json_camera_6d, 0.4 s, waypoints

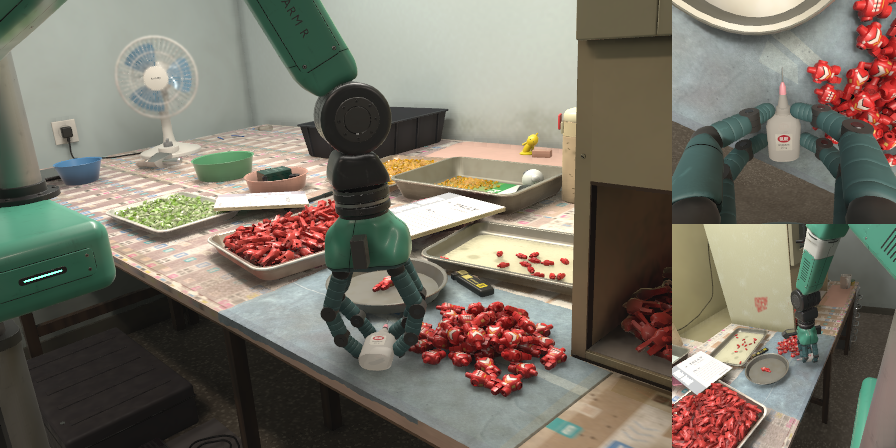R 51 129 701, 14 95 27, 97 -7 -25, 14, tips 18 -16 144, 18 14 143, -18 23 146, -18 -24 146. Camera 354, -9 -95 -30
{"arm": {"position": [0.051, 0.129, 0.701], "rotation": [0.218, -0.295, 0.930, 0.966, -0.072, -0.249], "gripper": 0.014, "thumb": [0.018, -0.016, 0.144], "index": [0.018, 0.014, 0.143], "middle": [-0.018, 0.023, 0.146], "ring": [-0.018, -0.024, 0.146]}}

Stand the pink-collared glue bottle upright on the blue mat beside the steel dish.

{"arm": {"position": [0.047, 0.112, 0.698], "rotation": [0.220, -0.295, 0.930, 0.965, -0.074, -0.251], "gripper": 0.012, "thumb": [0.018, -0.015, 0.144], "index": [0.018, 0.013, 0.143], "middle": [-0.018, 0.011, 0.143], "ring": [-0.018, -0.012, 0.143]}}
